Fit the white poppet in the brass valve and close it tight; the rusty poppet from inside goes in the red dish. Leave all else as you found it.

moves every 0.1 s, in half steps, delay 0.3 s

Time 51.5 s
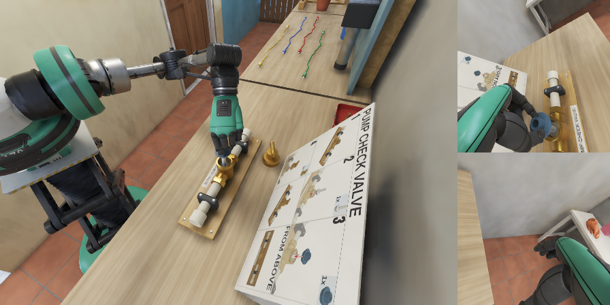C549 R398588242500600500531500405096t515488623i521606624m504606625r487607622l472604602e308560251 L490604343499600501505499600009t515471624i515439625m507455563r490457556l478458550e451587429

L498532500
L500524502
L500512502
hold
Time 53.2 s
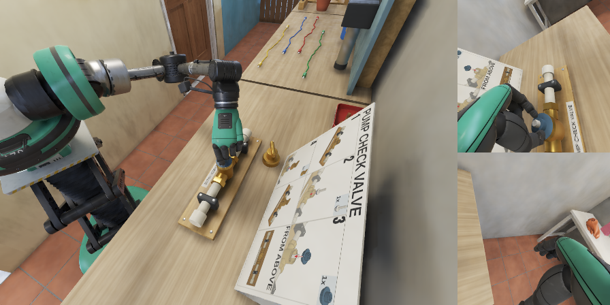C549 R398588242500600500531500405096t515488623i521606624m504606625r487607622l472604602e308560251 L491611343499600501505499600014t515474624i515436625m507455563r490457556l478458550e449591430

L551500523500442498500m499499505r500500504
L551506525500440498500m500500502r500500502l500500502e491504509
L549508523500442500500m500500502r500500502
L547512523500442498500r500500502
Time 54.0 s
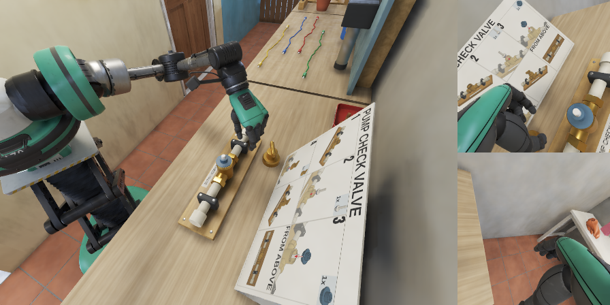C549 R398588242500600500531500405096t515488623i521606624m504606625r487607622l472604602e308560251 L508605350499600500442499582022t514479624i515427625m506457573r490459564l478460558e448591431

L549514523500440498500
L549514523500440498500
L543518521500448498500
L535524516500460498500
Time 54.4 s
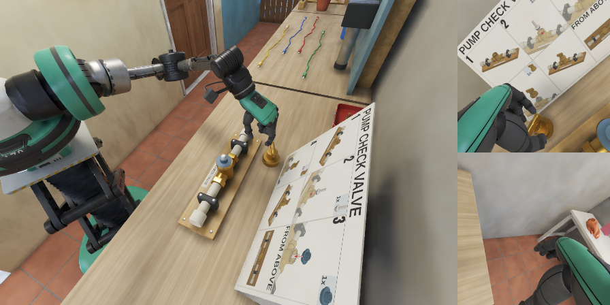C549 R398588242500600500531500405096t515488623i521606624m504606625r487607622l472604602e308560251 L518609355499600500414499551022t514479624i515427625m506457573r490460566l478460559e449589431

L523522511502476498500
L510510505502490500500
L502502502
hold
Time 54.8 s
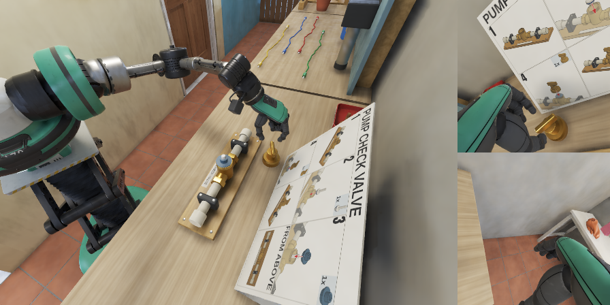C549 R398588242500600500531500405096t515488623i521606624m504606625r487607622l472604602e308560251 L527613358500600499401500516022t514479624i515427625m506457573r490460566l478460559e452585428

hold
L498510496500498500500t500495500i500505500
L498524494500496500500
L498534494500496500500t500495500i500505500
L498536498t500495500i500505500
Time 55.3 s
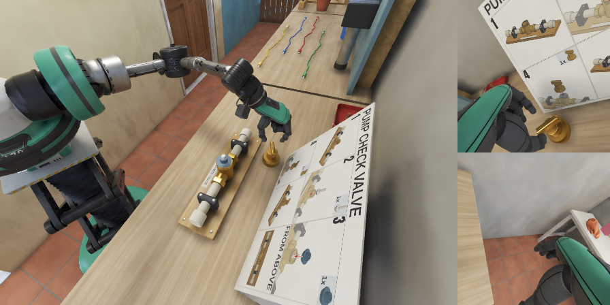C549 R398588242500600500531500405096t515488623i521606624m504606625r487607622l472604602e308560251 L528614359500600500401500512022t514479624i515427625m506457573r490460566l478460559e452584428

L498530500t500496500i500505500
L498522500t500496500i500505500
L500510500t500496500i500505500
Lt500496500i500505500
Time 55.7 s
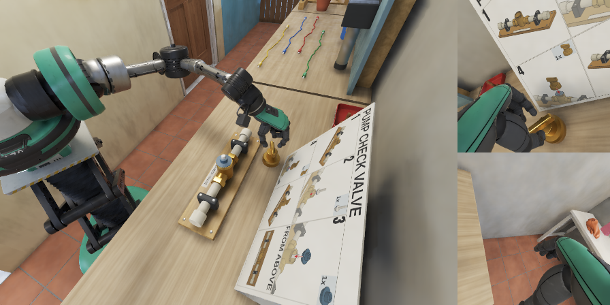C549 R398588242500600500531500405096t515488623i521606624m504606625r487607622l472604602e308560251 L528620358500600500400500510014t515474624i515432625m506457573r490460566l478460559e452584428

Lt500495500i501506500
Lt500495500i500501500
Lt500495500
Lt500495500
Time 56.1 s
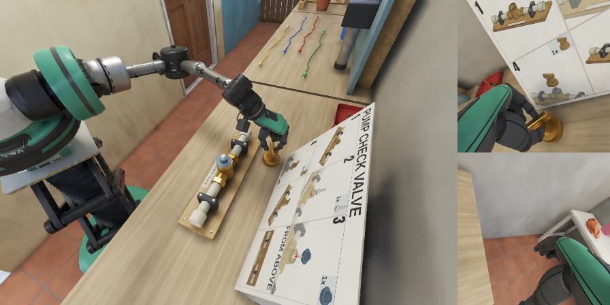C549 R398588242500600500531500405096t515488623i521606624m504606625r487607622l472604602e308560251 L528623358500600500400500510007t515469624i515438626m506457574r490460566l478460559e452585428

Lt500499499i500502499
Lt500495498i501508498r500500499
L500500500t501490496i502513496m500500497r500500497l501500498
Lt502486495i503515495
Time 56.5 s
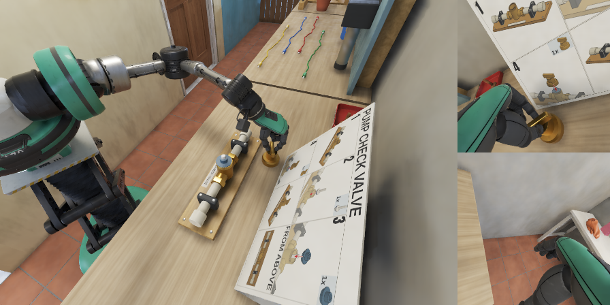C549 R398588242500600500531500405096t515488623i521606624m504606625r487607622l472604602e308560251 L528623358500600500400500510001t515464625i515439626m506457574r490460566l478460559e452585428

Lm500500497r500500497l501499497
L498494500m500500497r500500497
L496472500m500500497l501500498
L494446498500504500500m500500497r500500497l500500498e502488500
L483436491500518498500m500500497l500500498
L467440486500536500500
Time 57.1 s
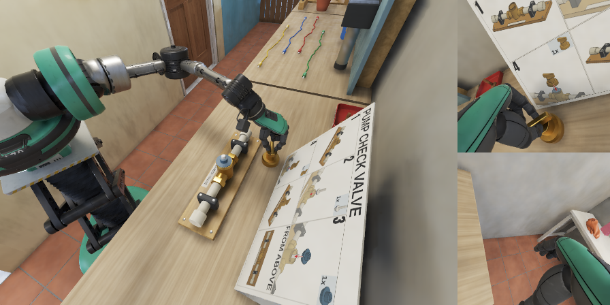C549 R398588242500600500531500405096t515488623i521606624m504606625r487607622l472604602e308560251 L528623358500600500400500509000t515463624i517441625m506457570r490460562l479460556e452585428

L459446483500550500500m500500497r500499497l500499498
L457452483500556500500
L457456481500558500500m500500497l500499498
L457454481500560500500
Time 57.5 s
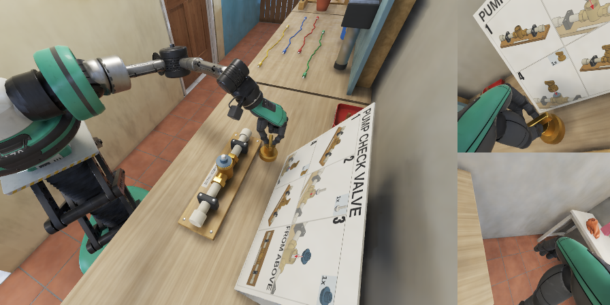C549 R398588242500600500531500405096t515488623i521606624m504606625r487607622l472604602e308560251 L525612357500600500402500522000t515463624i517441625m506456567r490460559l479460554e451585429

L457452481500560500500m500499498r499499499
L457454481500560502500
L457456481500558502500
L455460479500558502500
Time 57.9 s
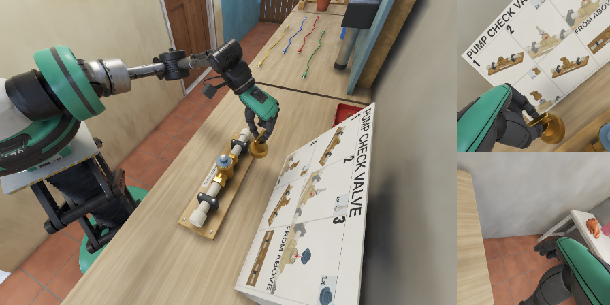C549 R398588242500600500531500405096t515488623i521606624m504606625r487607622l472604602e308560251 L516603353501600500419501558000t515463624i517441625m506456564r490459557l478458552e450588430

L449468479500560502500i501514495r500499499l500500499
L445474477500560500500
L443486476502558500500
L443494474500556502500e506480496
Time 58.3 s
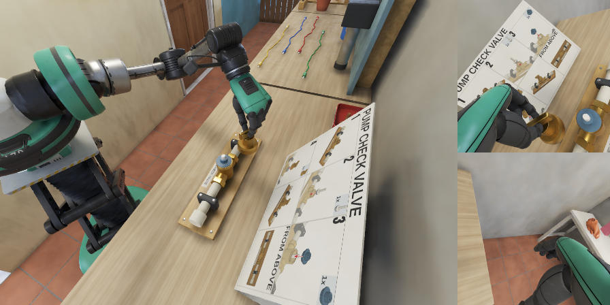C549 R398588242500600500531500405096t515488623i521606624m504606625r487607622l472604602e308560251 L507595350501600500449500586000t515463624i517441625m506455563r490458556l478458552e451587429

L451506479500546502500
L463512484500534502500
L478512493500518502500
hold
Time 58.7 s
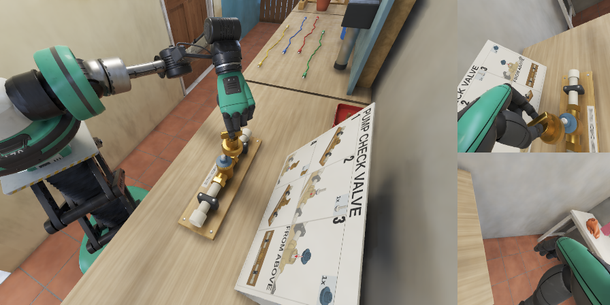C549 R398588242500600500531500405096t515488623i521606624m504606625r487607622l472604602e308560251 L496591345501600500488500599000t515463624i516441625m506455563r490457556l478458551e452584428

hold
L498498500500500500500
hold
L500504500
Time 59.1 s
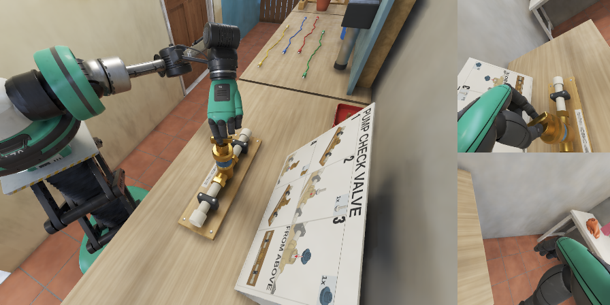C549 R398588242500600500531500405096t515488623i521606624m504606625r487607622l472604602e309560251 L491593343500600500504500600000t515463624i516441625m506455563r490457556l478458551e452584428

L502516500498500500500
L502530498
L500538500
L500538500
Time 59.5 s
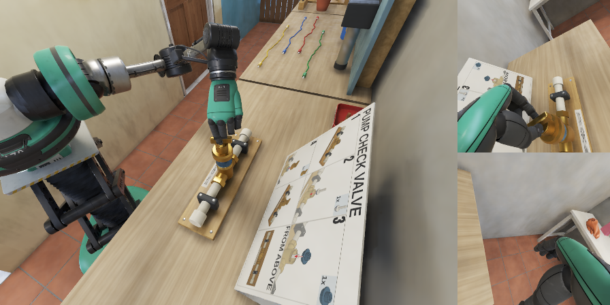C549 R398588242500600500531500405096t515488623i521606624m504606625r487607622l472604602e308560251 L490594343500600500504500600000t515463624i516441625m506455563r490457556l478458551e452584428

L500532500
L498520500500518500500
L498510500500550500500
L498504500502574500500
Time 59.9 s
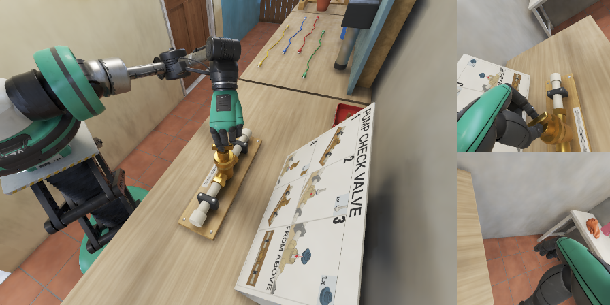C549 R398588242500600500531500405096t515488623i521606624m504606625r487607622l472604602e309560251 L491601343500600499504501600000t515463624i516441625m506455563r490457556l478458551e451588429

L498504500502584500500
L498504498502568500500
L498504500500538500500
L498504500
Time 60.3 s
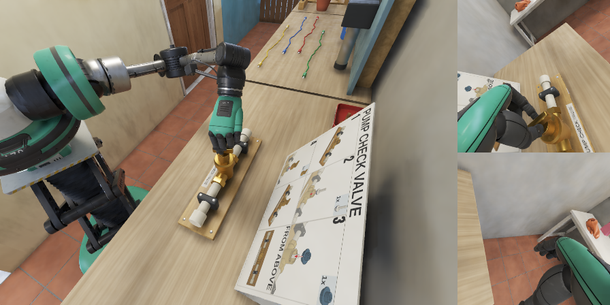C549 R398588243500600500531500405096t515488623i521606624m504606625r487607622l472604602e308560251 L491603343500600499532501595000t516464624i516442625m506455563r490457556l478458551e453583427

hold
hold
Lt500489497i502509497
Lt500496499i501503499
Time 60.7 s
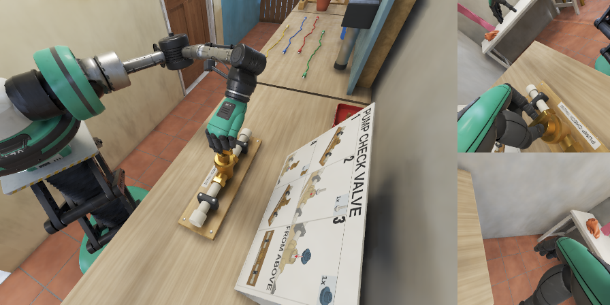C549 R398588242500600500531500405096t515488623i521606624m504606625r487607622l472604602e309560251 L491603343500600498560501580000t517464624i516443625m506455562r490457556l478458551e456573422

Lt500501500i500499500
Lt500501500
Lt500502500i499498500
Lt500502500i499497500
Lt499505500i499494500m500500502r500501502l500501501
Lt499511499i499489500r500503503
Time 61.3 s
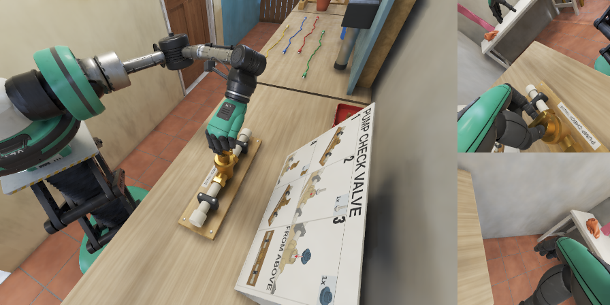C549 R398588242500600500531500405096t515488623i521606624m504606625r487607622l472604602e308560251 L491604343500600499560501580004t517467625i516441625m506455563r490457556l478458551e456573422

L500500500t499515500i500484500m500501507r500502506l501502505
Lt499514500i500486500m500501504r500501504l501501504
Li500491500m500501508r500500503l501502504
Li500496500m500500506r500499504l501501505
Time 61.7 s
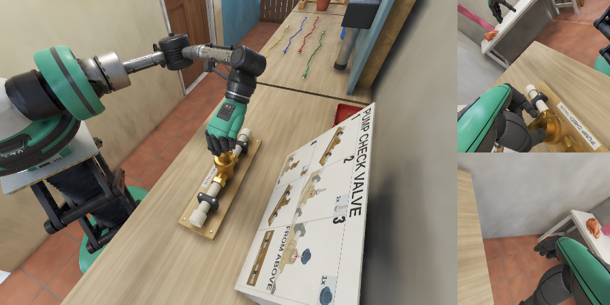C549 R398588242500600500531500405096t515488623i521606624m504606625r487607622l472604602e308560251 L491604343500600499560501580015t516474624i515433625m506455564r490459558l478459552e456574422

hold
Lr500499503
L498498504r500500502
L494498526502492500500
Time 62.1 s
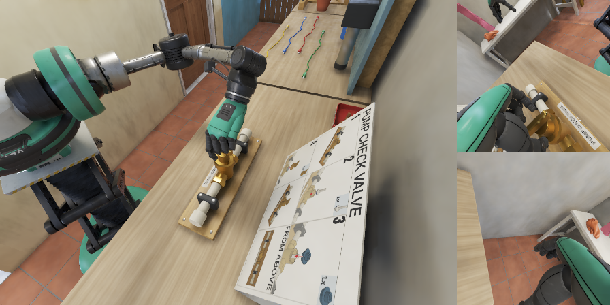C549 R398588242500600500531500405096t515488623i521606624m504606625r487607622l472604602e308560251 L491604343500600499560501580031t515485624i515421625m506457573r490460563l479462558e456574422

L491498550502484500500r500501501
L495498556502478500500e474564530
L503498548500478500500
L514500537502480500500
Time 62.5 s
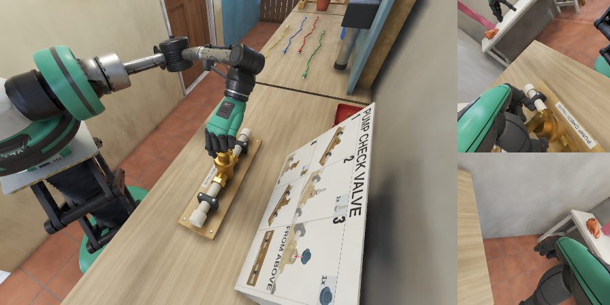C549 R398588242500600500531500405096t515488623i521606624m504606625r487607622l472604602e308560251 L490604346500600500557500582032t515486624i515421625m506456574r490459566l479461560e456576424

L524500526500480500500
L533500512500478500500i500505500
L536500498500480500500i500506500
L531500482502486500500i499506500
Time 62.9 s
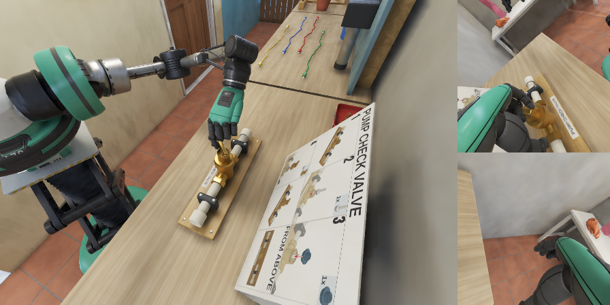C549 R398588242500600500531500405096t515488623i521606624m504606625r487607622l472604602e308560251 L491604355500600500545500590034t515486624i515417625m506456574r490460566l479461560e451587428

L524500469
L510502461
L496504460500500498500i499497500
L480504465i499495500
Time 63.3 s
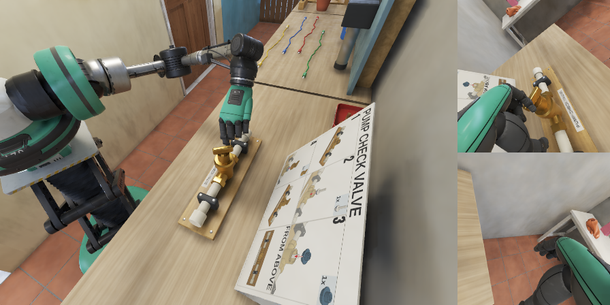C549 R398587243500600500531500405096t515488623i521606624m504606625r487607622l472604602e309560251 L498603354500600500534500594030t515486624i516425625m506456574r490460566l479461560e452585428

L470504474i499493500
L461502488i499493500
L458500501i500493501
L463498518
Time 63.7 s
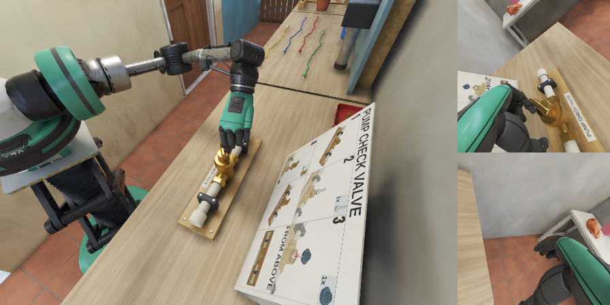C549 R398588242500600500531500405096t515488623i521606624m504606625r487607622l472604602e309560251 L496604347500600500534500594030t515486625i515426625m506456574r490460566l479461560e454581426

L472498528
L488500537i501501500
L502500538i501503500
L516500535i502505500
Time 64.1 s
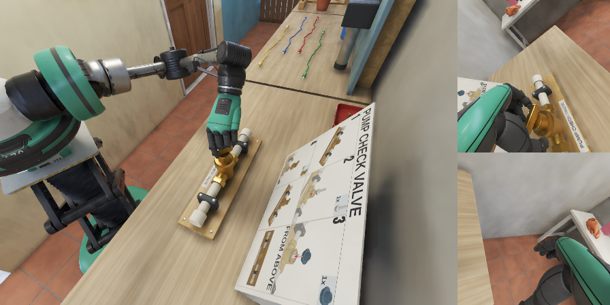C549 R398588242500600500531500405096t515488623i521606624m504606625r487607622l472604602e309560251 L489604348501600500533499594034t515486625i514416626m506456574r490460566l479461560e452586428

L526500528i501507499
L537500514i501508499
L540500500i500508499
L537500486i500506500
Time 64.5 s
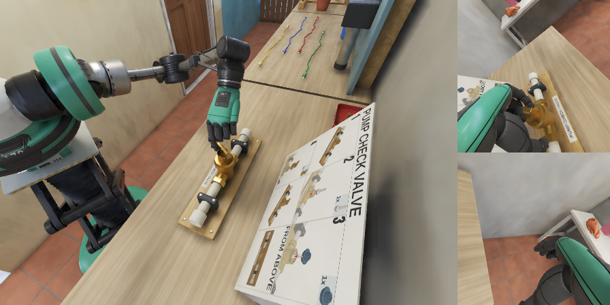C549 R398588242500600500531500405096t515488623i521606624m504606625r487607622l472604602e308560251 L490604355501600500534500594035t515486624i515415626m506456574r490460566l479461560e449592430

L530500474i499504500
L516500463i498500500
L502502460
L486504463i498495500
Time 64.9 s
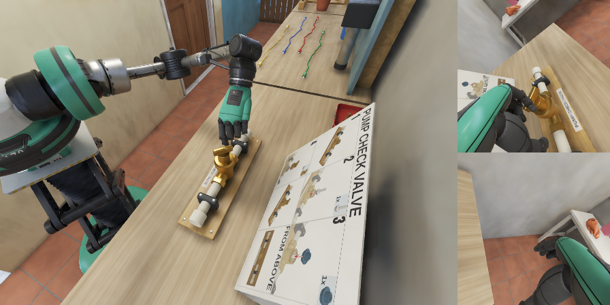C549 R398588243500600500531500405096t515488623i521606624m504606625r487607622l472604602e309560251 L497604354500600500534500594030t515486624i517425625m506456574r490460566l479461560e452587428

L474502468i498493501
L463502482i499491501
L458500495i500492501e487524513
L461500514i500494500
